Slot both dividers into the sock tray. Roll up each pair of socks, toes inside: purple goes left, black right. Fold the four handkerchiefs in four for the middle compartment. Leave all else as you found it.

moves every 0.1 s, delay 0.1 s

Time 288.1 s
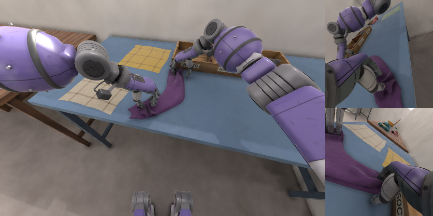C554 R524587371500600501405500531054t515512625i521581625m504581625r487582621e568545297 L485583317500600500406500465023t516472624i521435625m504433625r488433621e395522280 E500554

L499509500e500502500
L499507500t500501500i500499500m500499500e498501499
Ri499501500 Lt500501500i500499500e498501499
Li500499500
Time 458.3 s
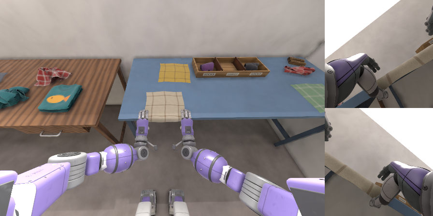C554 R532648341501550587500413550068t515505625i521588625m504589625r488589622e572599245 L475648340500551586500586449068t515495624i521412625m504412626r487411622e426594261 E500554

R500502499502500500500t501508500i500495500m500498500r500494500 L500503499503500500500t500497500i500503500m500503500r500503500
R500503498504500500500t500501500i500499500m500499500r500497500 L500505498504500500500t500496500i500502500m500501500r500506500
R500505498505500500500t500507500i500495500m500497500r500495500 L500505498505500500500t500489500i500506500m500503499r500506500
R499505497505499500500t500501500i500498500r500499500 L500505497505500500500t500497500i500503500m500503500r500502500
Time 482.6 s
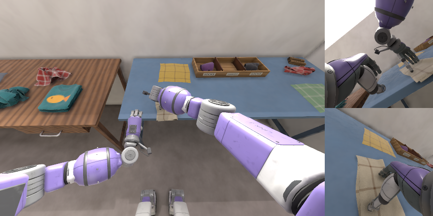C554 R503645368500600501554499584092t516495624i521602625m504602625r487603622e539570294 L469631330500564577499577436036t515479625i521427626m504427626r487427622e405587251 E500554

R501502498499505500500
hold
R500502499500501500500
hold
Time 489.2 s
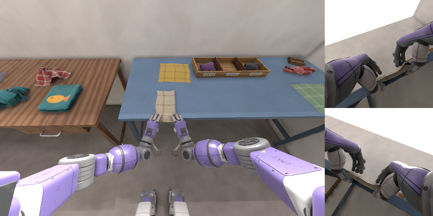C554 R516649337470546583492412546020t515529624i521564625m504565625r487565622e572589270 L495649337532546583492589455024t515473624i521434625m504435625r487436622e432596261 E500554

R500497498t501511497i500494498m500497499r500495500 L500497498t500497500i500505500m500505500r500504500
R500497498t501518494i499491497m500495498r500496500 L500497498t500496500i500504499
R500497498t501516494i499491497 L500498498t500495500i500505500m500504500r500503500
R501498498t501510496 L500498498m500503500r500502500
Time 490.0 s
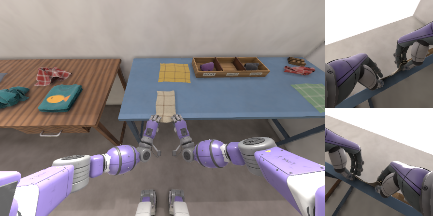C554 R516647336469547583492412547000t516543621i521557624m504559624r487558622e575588270 L495647336532547582491588453005t515464624i521443625m504443625r487445622e429596260 E500554

R500499499m500497499r500498500 L500499499i500503501r500506500
Rt501510496i500491497m500497499r500498500 L500499499499500500500t500499501i500504500m500504500r500506500
Rt501511496m500497499r500498500 Lt500496501i500505500m500505500
Lt500495500i500506499m500506500
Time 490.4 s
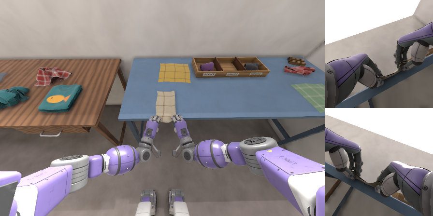C554 R516646336469547583492412547000t517543622i521557625m504557623r487555622e576587270 L495646335532548582492587452000t515462625i521447626m504448626r487452622e428596259 E500554

Rr500499500 Lt500493499i500507498
Ri499490496m500497499r500499500 Lt500492497i499506498m501503498
Rt500511495r500499500 Lt501483495i498509497m501505497
Lt502476491i498513495m501507496
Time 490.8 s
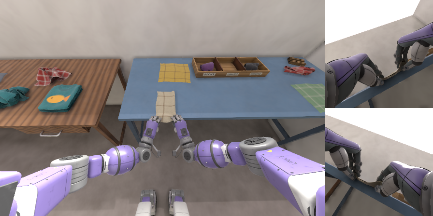C554 R516646336469547583492412547000t517543622i521557625m504556624r487554622e576587270 L495646335532548582491588452000t515462626i521448626m504449626r487452622e428595259 E500554

Lt503474490i498515494m501508496
R500499500499500500500 L500500500i499515494
R501492502498500500500 L500493502498500500500m500508496
R501484504496500500500e516487508 L499484504496500500500
R500474506493500500500e523479510 L499475506494499500500
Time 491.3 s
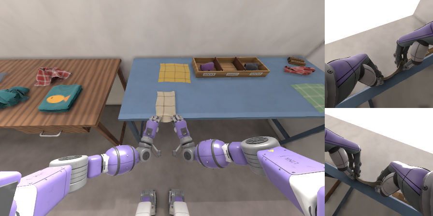C554 R516644336470549582492413549000t516544622i521557625m504555623r487554622e579585271 L495644336532549581491586451000t515461625i523449626m504450626r487453622e425594259 E500554

R501466507491500500500e528474509 L499467507492499500500m501508496
R501462508490500500500e528472508 L499463509491500500500
R501462509490500499500e526472508 L499462509490501501500e476484507
R501463510490500498500e522472507 L499462510490501502500e479483510
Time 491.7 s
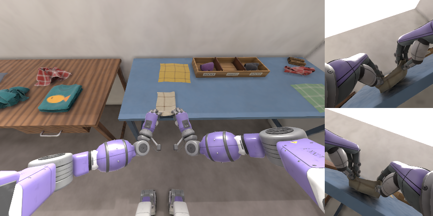C554 R517630339470560574492421561000t516544622i521557625m504555623r487554622e591573275 L494630339531560574492579440000t515460625i524449626m504451626r487453622e414589261 E500554

R501462511490499498500e519471507 L499462511490500502500e483483513
R501463512490499498500e516471508 L499464511490500502500e487482516
R501463512490500498500e513471508 L499463512490500503500e489479519
R501462512489500498500e511469509 L499462512489501503500e491477522
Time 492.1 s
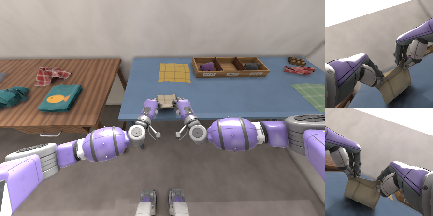C554 R517614343471572564489432572000t516544622i521557625m504555623r487554622e598560278 L494614343529571564489569429000t515460625i524449626m504451626r487453622e408580268 E500554

R501462512489500498500e509468509 L500463511489501502500e493475523
R501464511491499498500e507469509 L499465510490500502500e495475523
R501463511492499498500e505468508 L499463510491500502500e497474523
R501463510491500498500e504468508 L499463510491500502500e498473522
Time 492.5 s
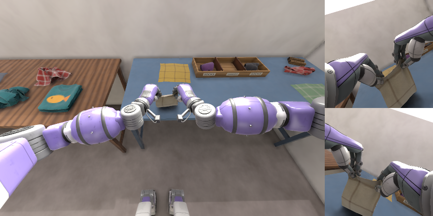C554 R517598347473581552487444581000t516544621i521557625m504555623r487554622e602546282 L494598347528581552486557419000t515460625i524449626m504451626r487453622e406569278 E500554

R501462510491500498500e502467507 L499463510492500502500e499472521
R501464510492500498500e501467506 L499465509492501502500
R501468509493500498500e499470505 L500468508492501502500
R501474508494500499500e499476504 L499474507494500502500
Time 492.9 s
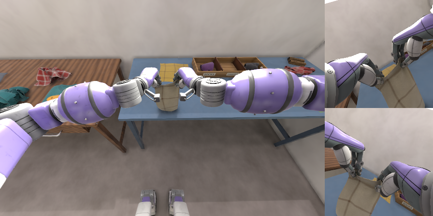C554 R517582351475588541485454588000t516544621i521557625m504555623r487554622e602533285 L494582351526587541483546413000t515460625i524449626m504451626r487453622e406558286 E500554

R501481506496500499500 L499482505495499501500
R501490503498500499500t501511496 L499491503
hold
L499501501500500500500
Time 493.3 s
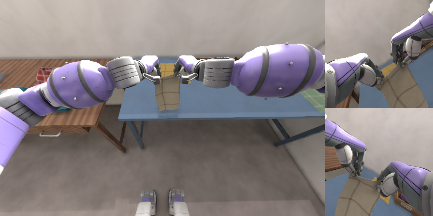C554 R516575352476590536483459590000t516544622i521558625m504555623r487554622e602528285 L494575352525590536483541410000t515460625i524449626m504451626r487453622e407554289 E500554

R502501502500501500500i499489497r500499500
Rt501511495
Ri499488496m501498500 L500501501
Rt501512495r500499500 B501498500
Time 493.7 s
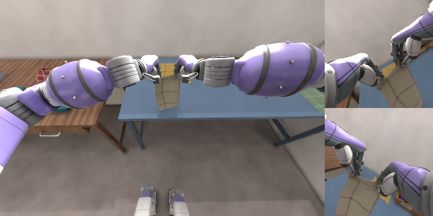C554 R517575352476590536483460590000t516544622i521557625m504555623r487553622e602528285 L494575352525590536482541411000t515460625i524449626m504451626r487453622e407554289 E500554

B503495500
Ri499488496m500498499 B505492500
Rt501513495 B506489500
B507487500
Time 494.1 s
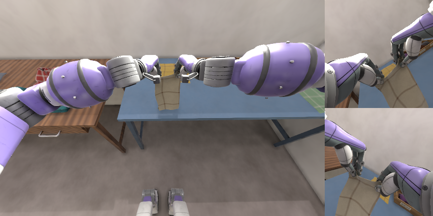C554 R517575352476590536483460590000t516544622i521557625m505554624r487552622e602528286 L495575352525590536482541411000t515460625i524449626m504451626r487453622e407554289 E500554

Rm500497499r500499500 B507485500
Ri499487495 B509483500
B510481500
B512479500
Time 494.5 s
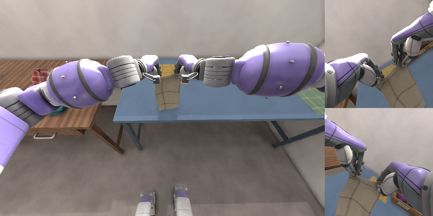C554 R517575352476590536483460590000t516544622i520557626m504554624r487551622e604528286 L495575352525590536482541411000t515460625i524449626m504451626r487453622e408554290 E500554

Rt501514494i500487495 B512477500
B513475500
B515472500
B516471500
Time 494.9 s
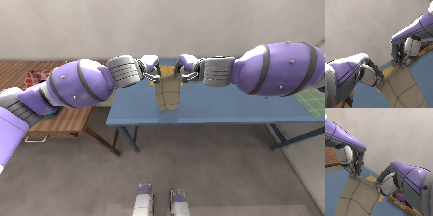C554 R517575352476590536483460590000t516544622i521557626m504554624r487551622e604528287 L495575352525590536483541411000t515460625i524449626m504451626r487453622e409554290 E500554

B516469500
B517468500
B518467500
B519465500
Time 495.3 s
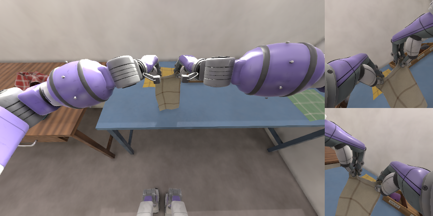C554 R517575352476590536484460590000t516544622i522557626m504554624r487551622e604528287 L494575352525590536483541410000t515460625i524449626m504451626r487453622e408554290 E500554

B519464500
B520463500
B520462500
B521461500
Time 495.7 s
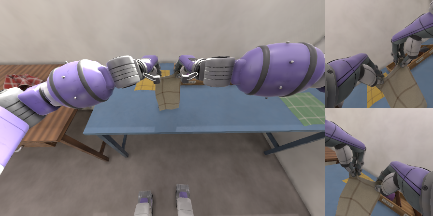C554 R517575352476590536484460590000t516544622i522557626m504554624r487551622e604528287 L494575352525590536483541410000t515460625i524449626m504451626r487453622e409554290 E500554

B521461499
B521460499
B521460500
B521460500
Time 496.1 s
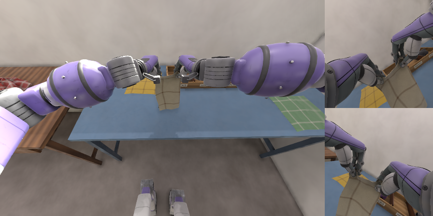C554 R517575352476590536484460590000t516544622i522557626m504554624r487551622e602528285 L494575352525590536483541410000t515460625i524449626m504451626r487453622e407554289 E500554

B521460500
B521461500
B521462500
B521462500
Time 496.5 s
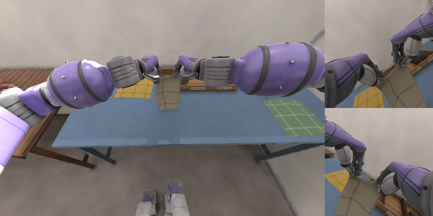C554 R517575352476590536484460590000t516544622i522557626m504554624r487551622e604528287 L494575352525590536483541410000t515460625i524449626m504451626r487453622e409554290 E500554

B520462500
B520462500
B519464500
B519465500
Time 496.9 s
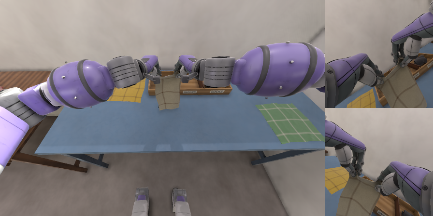C554 R517575352476590536484460590000t516544622i522557626m504554624r487551622e604528287 L494575352525590536483541410000t515460625i524449626m504451626r487453622e408554290 E500554

B518467500
B517469500
R500500500 B516469500
B516471500
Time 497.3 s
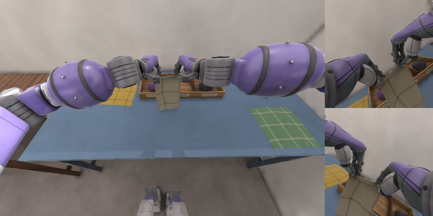C554 R517575352476590536484460590000t516544622i522557626m504554624r487551622e604528286 L494575352525590536483541410000t515460625i524449626m504451626r487453622e408554289 E500554

B515473500
B514475500
B512476500
B511478500
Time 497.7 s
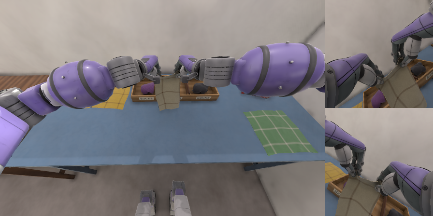C554 R517575352476590536484460590000t516544622i522557626m504554624r487551622e603528286 L494575352525590536483541410000t515460625i524449626m504451626r487453622e408554289 E500554

B510481500
B509483500
B508485500
B507488500
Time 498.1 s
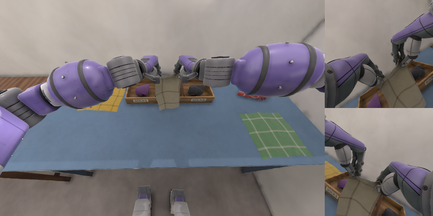C554 R517575352476590536484460590000t516544622i522557626m504554624r487551622e602528285 L494575352525590536483541410000t515460625i524449626m504451626r487453622e407554288 E500554

B505491500
B504493500
B503495500
hold
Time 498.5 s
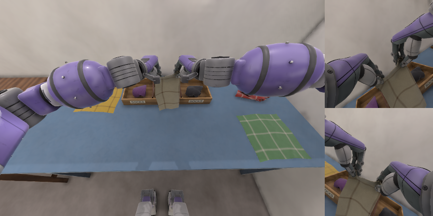C554 R517575352476590536484460590000t516544622i522557626m504554624r487551622e602528286 L494575352525590536483541410000t515460625i524449626m504451626r487453622e407554289 E500554

hold
hold
hold
R500500500 L500500500
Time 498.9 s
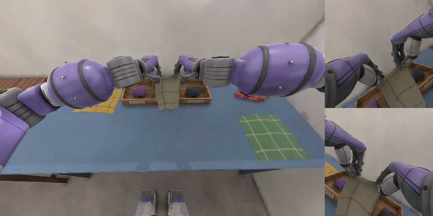C554 R517575352476590536484460590000t516544622i522557626m504554624r487551622e602528286 L495575352525590536483541410000t515460625i524449626m504451626r487453622e407554289 E500554

hold
hold
hold
L500500500
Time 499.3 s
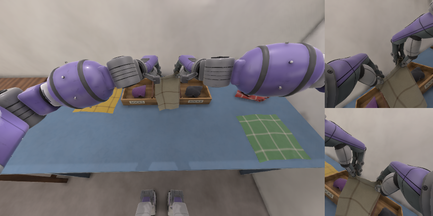C554 R517575352476590536484460590000t516544622i522557626m504554624r487551622e602528286 L494575352525590536483541410000t515460625i524449626m504451626r487453622e407554289 E500554

hold
hold
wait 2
R500495503 L500495503
R499488505 L500488506
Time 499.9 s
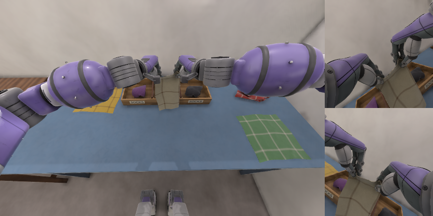C554 R517575352476590536484460590000t516544622i522557626m504554624r487551622e602527286 L495575352525590536483541410000t515460625i524449626m504451626r487453622e407553289 E500554

R499483509 L499483510
R498482513 L499481513
R498484518 L499484518
R498490522501499500500 L499490523
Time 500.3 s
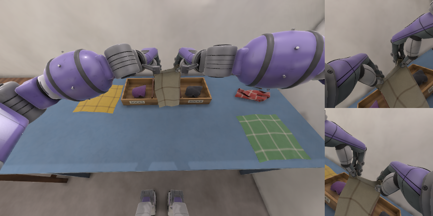C554 R516568357476590536484460590000t516544622i522557626m504554624r487551622e600523287 L494568357525590536483541410000t515460625i524449626m504451626r487453622e409549292 E500554

R499494525e490493508 L499494526
R499497526500500500500 L499498526
R499499526 L499499525e508494507
R499502525 L499501525
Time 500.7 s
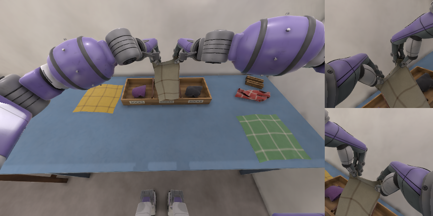C554 R515565368476590536483459590000t516544622i521557626m504554624r487551622e595521291 L494566368525590536483541410000t515460625i524449626m504451626r487453622e412547295 E500554

R499509522 L499508522
R500515518 L500516518
R500520514 L500521514
R500522511 L500523511
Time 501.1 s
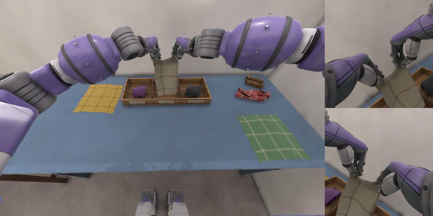C554 R515570377476590536483459590000t516544622i521557626m504554624r487551622e591525294 L494570377525590536483541410000t515460625i524449626m504451626r487453622e416549296 E500554

R500524511502500500500 L500524511501500500500
R500522513503500500500e492515504 L499522513503500500500
R500522515503500500500e490515505 L500522514503500500500
R500520516503500500500e490516505 L500520515503500500500
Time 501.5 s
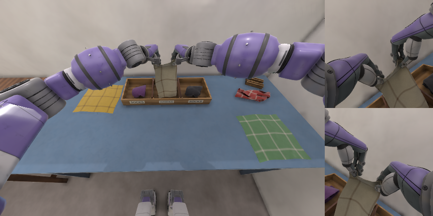C554 R515580383476589539483457589000t516544622i521557626m504554624r487551622e588532296 L494580383525589538482543411000t515460625i524449626m504451626r487453622e419554296 E500554

R500522515502500500500e489518505 L500521516
R500520516502501500500e488517504 L500520516502500500500
R500519517503501500500e487517504 L500520516503500500500
R500520516503500500500 L500520516
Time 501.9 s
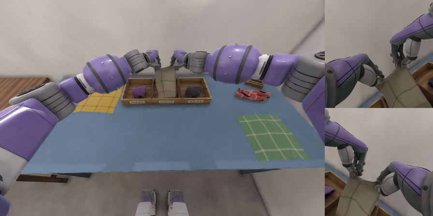C554 R515589390476588541484454587000t516544622i521557626m504554624r487551622e582539298 L494589390524588541482546413000t515460625i524449626m504451626r487453622e424558296 E500554

R500520516 L500520517502499500500
R500519517502500500500 L500520517503499500500
R500520516503500500500 L500520516
R500520516 L500519516502500500500
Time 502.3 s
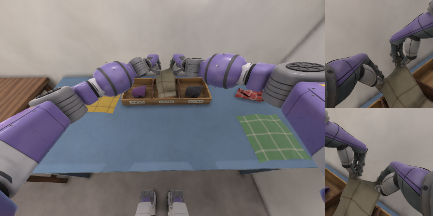C554 R515598397476586544483451586000t516544622i521557626m504554624r487551622e575547300 L494598397524586544483548414000t515460625i524449626m504451626r487453622e432561297 E500554

R500519516502500500500 L500519516503500500500
R500519516503500500500 L500520516
R500519515503501500500 L500519515502500500500
R500516514 L500516513502500500500
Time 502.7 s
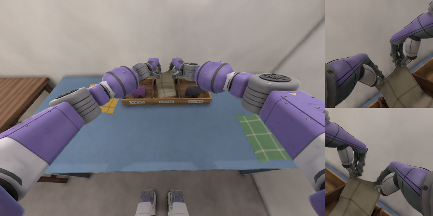C554 R515607405476585547483449584000t516544622i521557626m504554624r487551622e565555300 L494607405524585546483551416000t515460625i524449626m504451626r487453622e443563299 E500554

R500513511502500500500 L500514510502500500500
R500509507 L500509508
R501506503
L500500501
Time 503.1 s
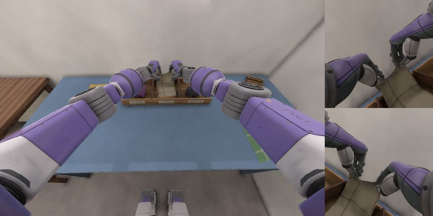C554 R515612409476584549483447583000t516544622i521557626m504554624r487551622e556559300 L494612409525584548482553417000t515460625i524449626m504451626r487453622e452562300 E500554

hold
hold
R500504497 L501505496
R501508493 L501509492500499500500
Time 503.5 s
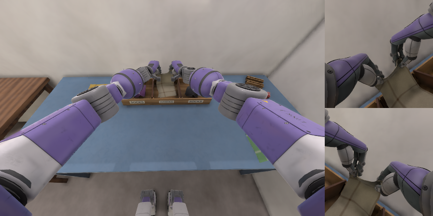C554 R515612409476584549483447583000t516544622i521557626m504554624r487551622e556559300 L494612409525584548483553417000t515460625i524449626m504451626r487453622e452562300 E500554

R502513489 L501513488501498500500
R503515488501499500500 L502514486
R502517487 L502517485501499500500
R502517487501499500500 L502517485501499500500
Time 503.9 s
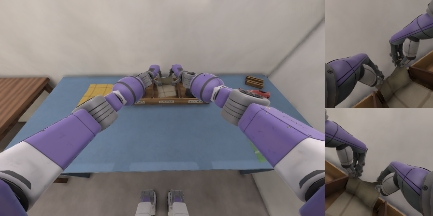C554 R516618404476584549483446583000t516544622i521557626m504554624r487551622e560566296 L495618403524584550484554417000t515460625i524449626m504451626r487453622e449572294 E500554

R502518487 L502518485
R503517488500499501500 L502517486500499500500
R503518489500498501500 L503519486500498500500
R503519489 L503519486
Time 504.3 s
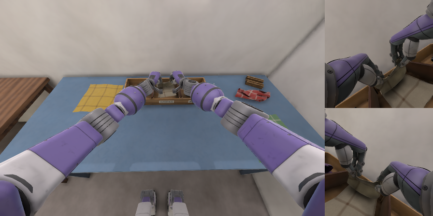C554 R517626399474583549482446582000t516544622i522557626m504554624r487551622e561574291 L496626397523583550485554417000t515460625i524449626m504451626r487453622e450580287 E500554

R502519490500499500500 L502520487500499500500
R501518491 L502519489
R502519492499499500500 L502519490499499500500
R502518493 L502517492
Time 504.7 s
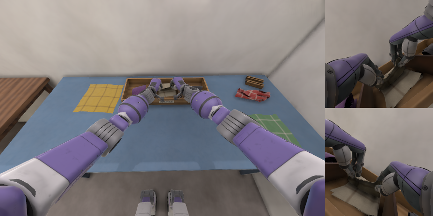C554 R518634394473583549480446582000t516544622i521557626m504554624r487551622e558579287 L497634391522583551487554417000t515460625i524449626m504451626r487453622e454585282 E500554

R501514495499500500500 L502514494499499500500
R500510496 L501510495
R500505498 L500505498
hold
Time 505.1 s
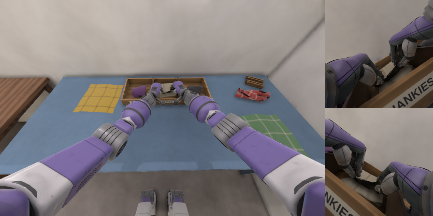C554 R518640392473584547480447582000t516544622i521557626m504554624r487551622e555581285 L497640389522584550488553416000t515460625i524449626m504451626r487453622e458586280 E500554

hold
hold
R500499500499500499500t501513494 L500499500499500500500
Rt500508497i499490497m500499500r500502500 Lt502481493i496511496m501505497r500499500
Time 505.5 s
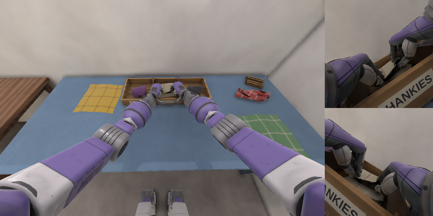C554 R518640392473584547480447582000t516544622i521557626m504554624r487551622e555581286 L497640389522584550488553416000t515460625i524449626m504451626r487453622e457586280 E500554

R500499500498500500500t499499500i499496498m500502501r500505500 L500499499498500500500t501494497i497501498m500497498r500493500
R500500499497500500500t499492502i500501499m500505501r500508500 L500500498497500500500t500497499i498500499m500498499r500495500
R500498500497500500500t499489502i500504499m500507501r500508500 L499498499498501500500t501504499i499492500m500493499r500492500e488495506
R500499499i500504501m500504501r500504500 L500499499498501500500t501503500i499498499m500496500r500497500
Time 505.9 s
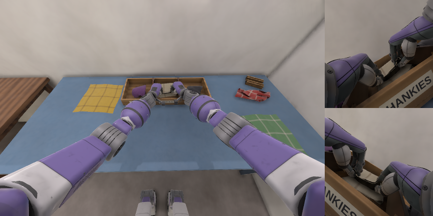C554 R518639392474586545479450584002t515539623i521557625m504557625r487557622e558578287 L497640388522586547488550414000t514459624i522446626m504448625r487447622e453585282 E500554

R501499499498500499500t500492501i500506501m500505501r500505500 L499499499497500500500t501509500i499493499m500491500r500493500
R500499497497499499500t500497500i500502500m500502500r500503500 L500499498497500499500t500504500i500499499m500497500r500497500
R499495497494500500500t500496500i500504500m500504500r500505500 L500496497494501499500t500507500i500494500m500494500r500492500
R499496494490500500500t500499500i500501500m500501500r500501500 L501496495490501500500t500503500i500497500m500498500r500496500
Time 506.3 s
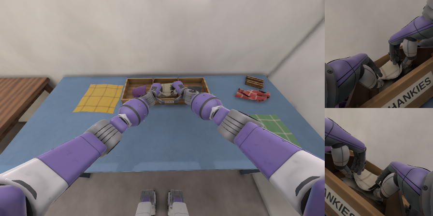C554 R518639391474588541479454586016t515531625i521562625m504562625r487563622e562574290 L497639388522587543487547412011t515466624i521441625m504440625r487441622e449583284 E500554

R500495492488501500500t500497500i500504500m500504500r500503500 L499494494488501500500t500506500i500494500m500494500r500493500
R502495490487501499500t500498500i500502500m500502500 L500494493488501499500t500502500i500497500m500497500r500497500
R502490491491501499500t500497500i500503500m500503500r500503500 L500489494491501499500t500504500i500496500m500496500r500496500
R502484492495501499500 L499483495496502500500
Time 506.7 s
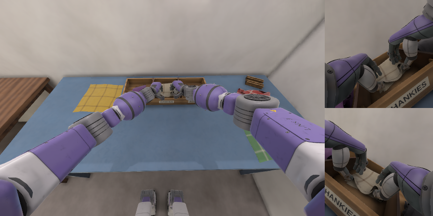C554 R518637387475593528480467592022t515528625i521566625m504566625r487566622e567563296 L497637385523593530487533407021t515471624i521435625m504435625r487435622e443578288 E500554

R500480491499501499500t500498500i500502500m500502500r500502500 L498478495t500503500i500497500m500497500r500498500
R500477492502501500500t500498500m500502500e519483500 L498476496502501500500t500502500r500498500
R503478491502501500500i500501500e520485498 L496477494503501500500t500502500
R505479489502500500500i500501500r500501500e522488495 L493479491502501500500t500502500i500499500m500499500r500498500
